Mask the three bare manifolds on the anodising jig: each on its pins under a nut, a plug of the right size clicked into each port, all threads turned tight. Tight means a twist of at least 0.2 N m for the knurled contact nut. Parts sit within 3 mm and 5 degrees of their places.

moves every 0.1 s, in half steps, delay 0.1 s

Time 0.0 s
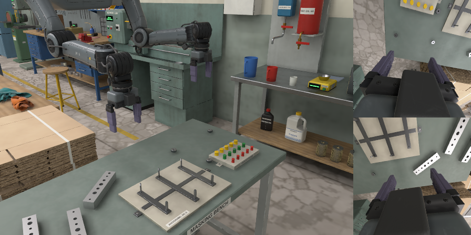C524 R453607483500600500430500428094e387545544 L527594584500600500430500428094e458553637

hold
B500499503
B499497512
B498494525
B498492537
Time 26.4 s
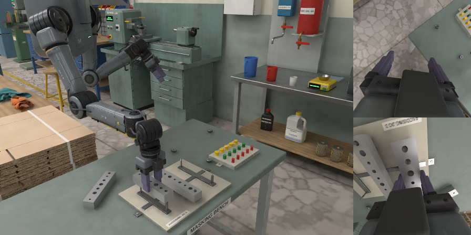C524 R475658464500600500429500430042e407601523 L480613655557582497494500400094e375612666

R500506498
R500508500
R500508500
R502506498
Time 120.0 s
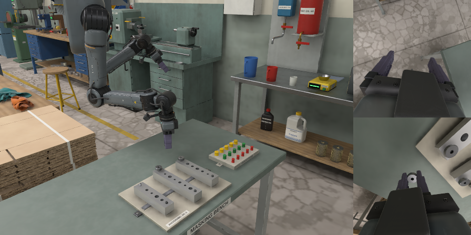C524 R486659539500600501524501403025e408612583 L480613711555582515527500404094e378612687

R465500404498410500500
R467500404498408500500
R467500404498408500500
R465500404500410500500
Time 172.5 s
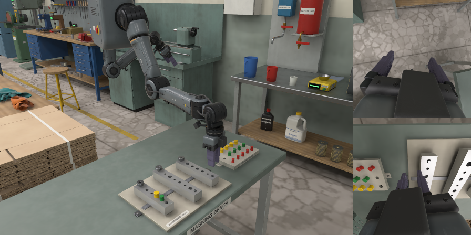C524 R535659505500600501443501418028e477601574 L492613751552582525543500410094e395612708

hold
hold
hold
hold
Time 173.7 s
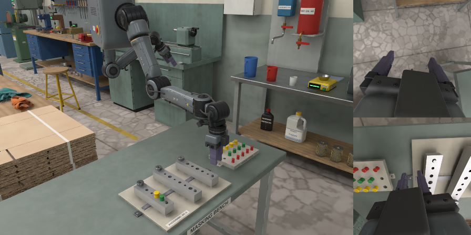C524 R538659507500600500439500421022e478601576 L491613750551582525543500410094e395612708

R577502573500518500500
R565510563500512500500
R549520549
R530528528500502500500
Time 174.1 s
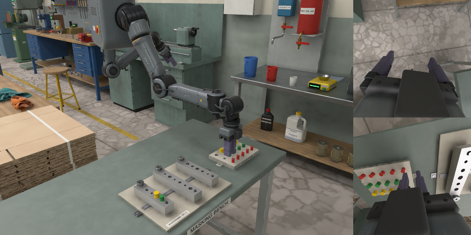C524 R554660523500600500430500429022e484600580 L491613750551582525543500410094e395612709

R514530512
R504524502
R500514500
hold
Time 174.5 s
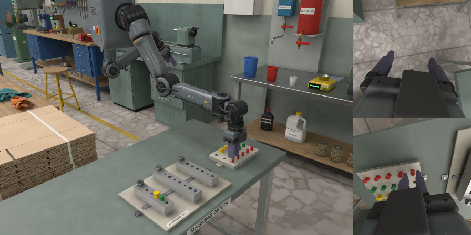C524 R558666527500600500429500429022e487599581 L491613750551582525543500410094e395612708

hold
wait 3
R498500498
hold
hold
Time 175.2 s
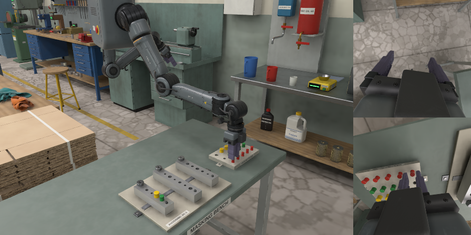C524 R558666526500600500429500429022e487599581 L491613750551582525543500410094e395612708

hold
R500516500
R498530500
R498526500
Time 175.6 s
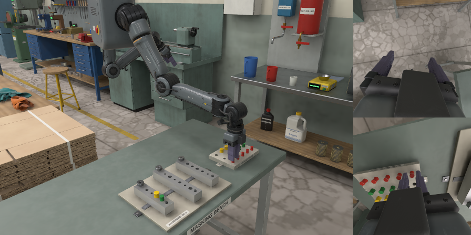C524 R558669526500600500429500429022e487599581 L491613750551582525543500410094e395612708

R500516500
hold
hold
R498500500500500500478
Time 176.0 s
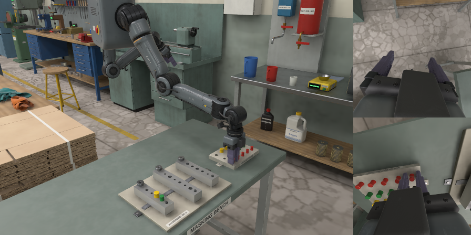C524 R558672526500600500429500429022e488599581 L491613750551582525543500410094e395612708

hold
R500502500
hold
hold
hold
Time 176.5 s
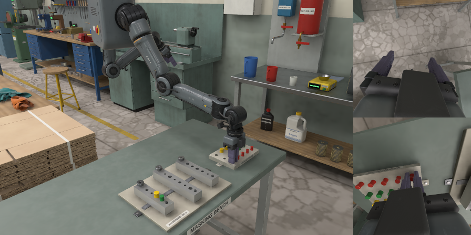C524 R558672526500600500429500429011e488599581 L491613750551582525543500410094e395612708

hold
hold
R498480498
R494460496
R476448482
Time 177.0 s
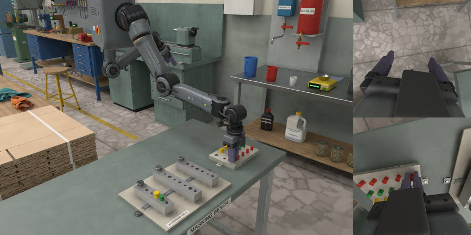C524 R557669526500600500429500429011e488599581 L491613750551582525543500410094e395612708

R454446465
R427462447
R407482433
R399494427
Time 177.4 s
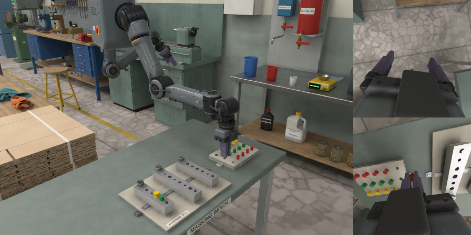C524 R545659517500600500429500429011e481602580 L491613750551582525543500410094e395612708

R397498423
R397500423
R397502425
R397500425
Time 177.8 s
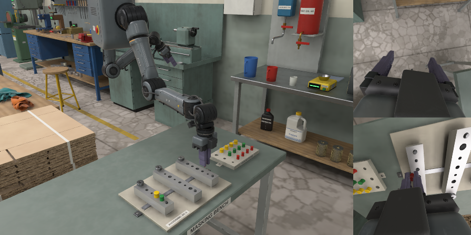C524 R522659500500600501429501429011e472603576 L491613750551582525543500410094e395612708

R397500425
R397500423
R397500423
R397500425
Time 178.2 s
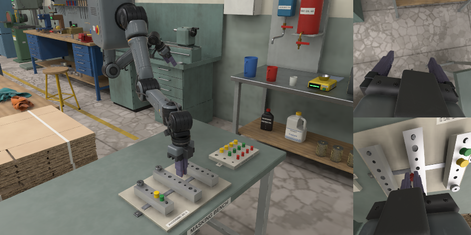C524 R498659483500600501429501429011e466601569 L491613750551582525543500410094e395612708

R401500429
R417498437
R435498451
R458502470
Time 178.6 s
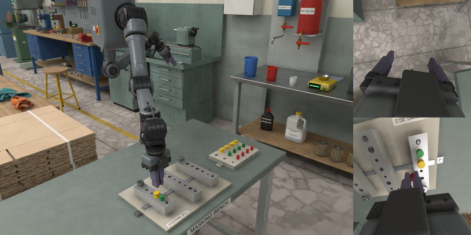C524 R478659468500600501429501429011e461596558 L491613750551582525543500410094e395612708

R480504486
R494506496
R498506500
R500506502
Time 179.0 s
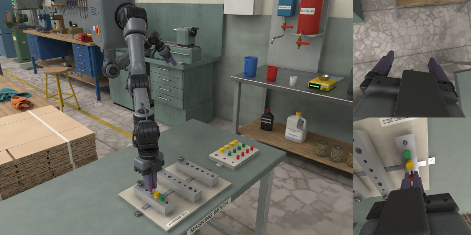C524 R474660465500600500429500429011e459593554 L491613750551582525543500410094e395612708

R500504500
R500502500
hold
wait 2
R502506500
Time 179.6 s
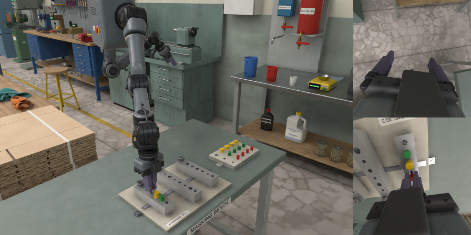C524 R474660465500600500429500429011e458593554 L491613750551582525543500410094e395612708

R502510500
R502510500498500500500
R502508498
R500506500
